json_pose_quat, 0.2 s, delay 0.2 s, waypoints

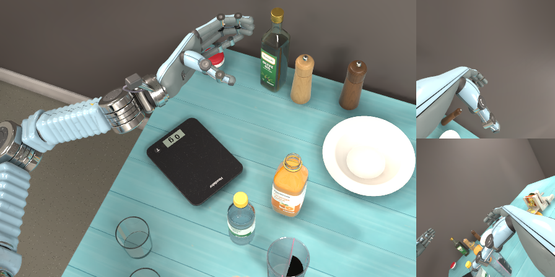R 561 -27 407, -14 96 -24, 99 14 -1, 108, tips 16 23 126, 25 155 127, 7 155 127, -11 156 122, -28 156 103. L 645 457 496, 84 -54 8, -54 -84 -6, 108, tips 16 -23 126, 25 -155 127, 7 -155 127, -11 -156 122, -28 -156 103. Camera 457 -210 1363, 8 50 -86, 96 -27 -6
{"right": {"position": [0.561, -0.027, 0.407], "rotation": [0.468, -0.517, -0.593, -0.403], "gripper": 0.108, "thumb": [0.016, 0.023, 0.126], "index": [0.025, 0.155, 0.127], "middle": [0.007, 0.155, 0.127], "ring": [-0.011, 0.156, 0.122], "little": [-0.028, 0.156, 0.103]}, "left": {"position": [0.645, 0.457, 0.496], "rotation": [0.186, 0.644, -0.210, 0.711], "gripper": 0.108, "thumb": [0.016, -0.023, 0.126], "index": [0.025, -0.155, 0.127], "middle": [0.007, -0.155, 0.127], "ring": [-0.011, -0.156, 0.122], "little": [-0.028, -0.156, 0.103]}}

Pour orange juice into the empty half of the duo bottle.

{"right": {"position": [0.560, -0.028, 0.407], "rotation": [0.468, -0.516, -0.593, -0.403]}, "left": {"position": [0.689, 0.436, 0.406], "rotation": [0.229, 0.637, -0.311, 0.667]}}
